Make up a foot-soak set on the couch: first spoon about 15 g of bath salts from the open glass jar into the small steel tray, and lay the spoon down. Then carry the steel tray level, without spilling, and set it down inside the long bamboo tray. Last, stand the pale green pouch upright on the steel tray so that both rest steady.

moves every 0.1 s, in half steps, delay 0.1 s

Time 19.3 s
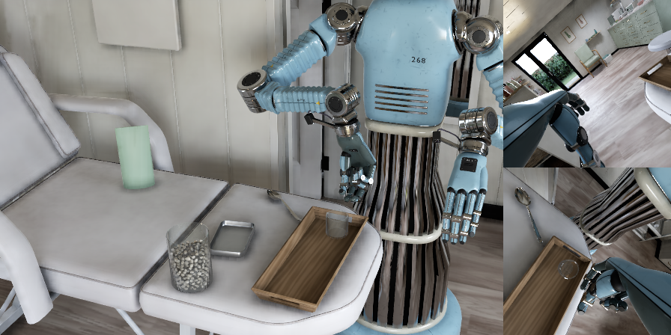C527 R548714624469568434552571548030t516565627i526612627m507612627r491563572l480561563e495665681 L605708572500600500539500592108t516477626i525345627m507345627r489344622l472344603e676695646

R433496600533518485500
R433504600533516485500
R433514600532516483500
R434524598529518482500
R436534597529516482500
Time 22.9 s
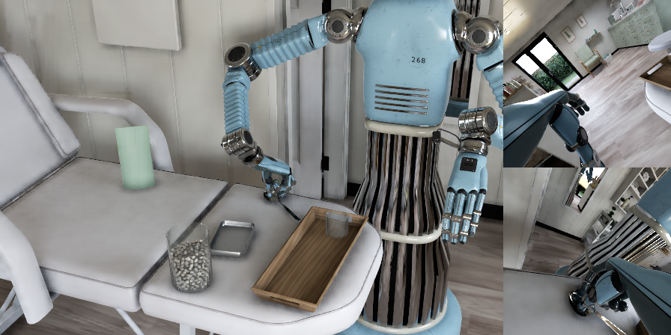C527 R506750687484598491586518548013t516570628i526599627m507599627r491563572l480561563e485661731 L605708572500600500539500592108t516477626i525345627m506345627r489344622l472344603e676695646

R497500499497500507500t500501500i500499500m500501500
R497500499497502507500t501505496i499499499m500499499r500500498l500500498
R499500498496500505500t500505498i500498500m500498500r500500499l501500500
hold
R500500500498500501500t500506500r500500501l501500501
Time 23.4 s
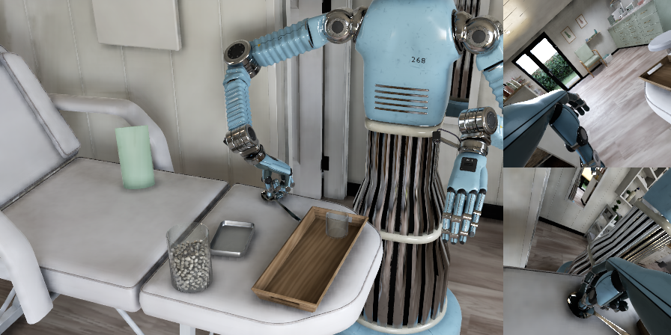C527 R505750686478597488584525547004t517574626i525595627m507595627r491563571l479561562e484659732 L605708572500600500539500592108t516477626i525345627m506345627r489344622l472344603e676695646

hold
Rt500503499
Ri499498499m500498499r500500498l500500498
Rr500500496l500500497
Rt500503499i499496499m500496499l500500497
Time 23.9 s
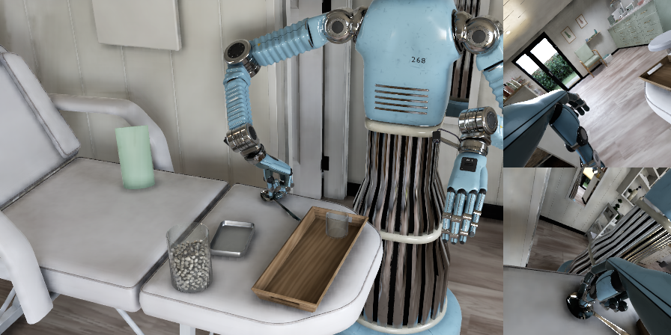C527 R505750686478597487584526547000t516577626i526594627m507594627r491563571l480561563e484659733 L605708572500600500539500592108t516477626i525345627m506345627r489344622l472344603e676695646

R500498500t500504499r499500496l501500497
R500490500r499500497l501500497
R500480500t500505499i500497500m499497499r499500497l500500497
R500470500m499496499r500500497l500500497
R500462500t501506498r500501497
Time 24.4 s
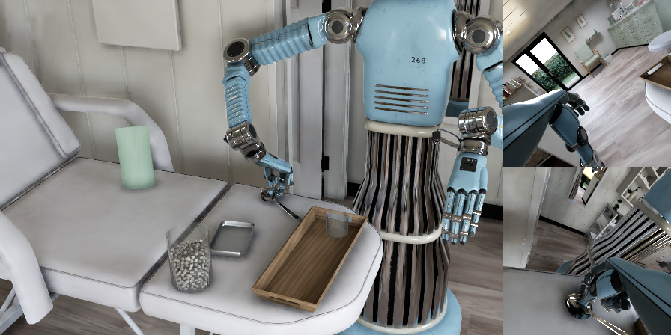C527 R505748686478597487584526547000t516578626i525592627m507592627r490563566l479561557e484658733 L605708572500600500539500592108t516477626i525345627m507345627r489344622l472344603e676695646

R500454500t501507498i499496499m500495499r500501497l501500498
R500452500t501508497l501501498
R501470502
Rt501509497i498495499m499494498r499501498l500500498
hold
